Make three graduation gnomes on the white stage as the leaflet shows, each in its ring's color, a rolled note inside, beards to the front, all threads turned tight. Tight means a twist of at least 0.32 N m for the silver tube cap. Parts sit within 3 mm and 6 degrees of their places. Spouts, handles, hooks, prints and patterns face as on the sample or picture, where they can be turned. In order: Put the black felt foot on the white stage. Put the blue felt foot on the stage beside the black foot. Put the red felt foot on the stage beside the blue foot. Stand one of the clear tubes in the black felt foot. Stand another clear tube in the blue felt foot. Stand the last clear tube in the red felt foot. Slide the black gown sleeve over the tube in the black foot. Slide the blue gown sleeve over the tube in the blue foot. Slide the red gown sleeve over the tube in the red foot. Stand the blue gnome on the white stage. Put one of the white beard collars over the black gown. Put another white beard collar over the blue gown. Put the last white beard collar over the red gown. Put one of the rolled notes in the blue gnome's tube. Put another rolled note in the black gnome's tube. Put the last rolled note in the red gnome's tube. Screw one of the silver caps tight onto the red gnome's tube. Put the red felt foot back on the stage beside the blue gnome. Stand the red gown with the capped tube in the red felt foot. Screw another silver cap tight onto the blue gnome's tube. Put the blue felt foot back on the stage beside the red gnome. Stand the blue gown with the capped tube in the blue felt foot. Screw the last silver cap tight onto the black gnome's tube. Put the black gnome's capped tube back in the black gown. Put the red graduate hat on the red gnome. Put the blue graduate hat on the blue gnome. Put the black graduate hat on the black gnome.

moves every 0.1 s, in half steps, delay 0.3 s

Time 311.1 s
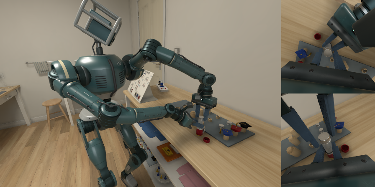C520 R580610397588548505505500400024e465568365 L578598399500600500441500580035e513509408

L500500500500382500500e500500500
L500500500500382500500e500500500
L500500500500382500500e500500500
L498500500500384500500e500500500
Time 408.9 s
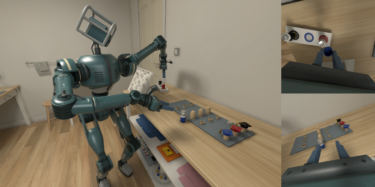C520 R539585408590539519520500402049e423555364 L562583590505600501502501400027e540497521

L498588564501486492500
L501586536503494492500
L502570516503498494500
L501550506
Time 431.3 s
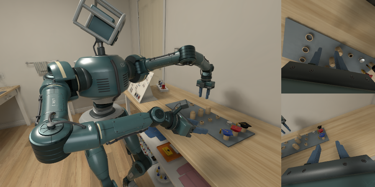C520 R559585358590539519520500402049e444555314 L615598465500600500557500418041e560518422

L544522383498490498500e498542486
L539526386498492498500e505546495
L535538404500494500500e511552509
L528548427500496500500
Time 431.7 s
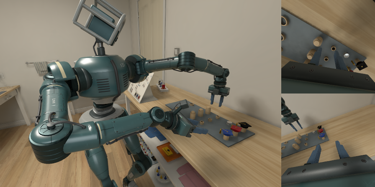C520 R559585358590539519520500402049e444555314 L624602439499600501564501423041e557525415

L517548460
L508540487
L502522498
L502508502
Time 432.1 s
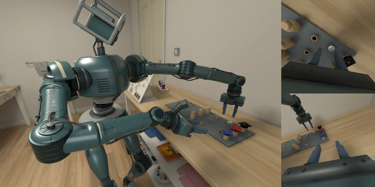C520 R559585358590539519520500402049e444555314 L631610418499600501567501426041e559536416

hold
hold
hold
hold
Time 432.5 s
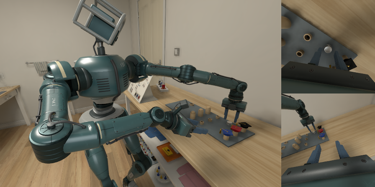C520 R559585358590539519520500402049e444555314 L632616416500600501568501426041e560540418

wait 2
L500498502
hold
L500500500
hold
L500502500
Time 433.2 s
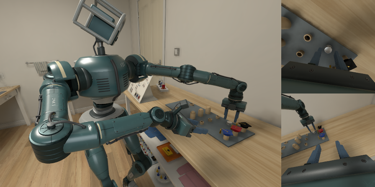C520 R559585358590539519520500402049e444555314 L632615416500600500568500426041e560540418

L500512500
L500524498
L500528498
L500524500
L498514500
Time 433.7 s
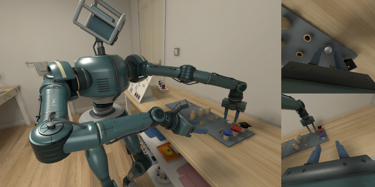C520 R559585358590539519520500402049e444555314 L632616416500600500567501426041e560541418

hold
L500500500
L502500500500500500476
hold
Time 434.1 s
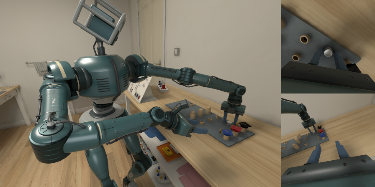C520 R559585358590539519520500402049e444555314 L632621416500600500568501426041e561544419

hold
hold
hold
hold
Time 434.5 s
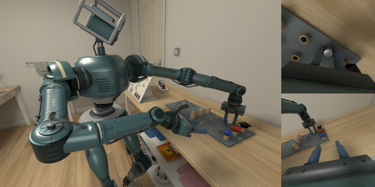C520 R559585358590539519520500402049e444555314 L632621416500600500567501426029e561544419

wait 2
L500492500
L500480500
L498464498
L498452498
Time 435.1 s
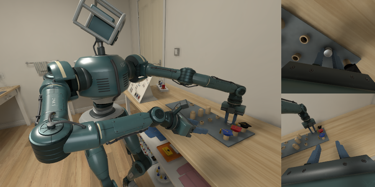C520 R559585358590539519520500402049e444555314 L632621416500600500568501426026e561544419

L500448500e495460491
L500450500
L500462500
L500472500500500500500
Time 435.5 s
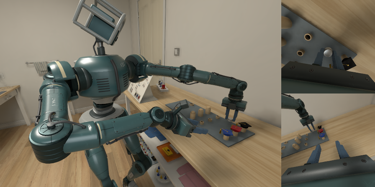C520 R559585358590539519520500402049e444555314 L632613416500600500568500426027e560540417

L500486500
hold
hold
hold
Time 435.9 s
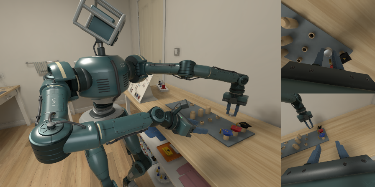C520 R559585358590539519520500402049e444555314 L632605416500600500568500426026e559534416

hold
hold
L500502500
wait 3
B497501500
B490504500
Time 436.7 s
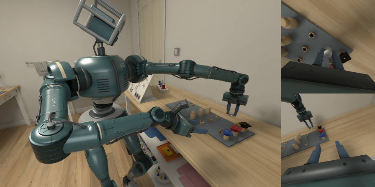C520 R559585358590539519520500402049e444555314 L632606416500600500568500426026e559534416

B480508500
B469511500
B460514500
B452518501
B445521501
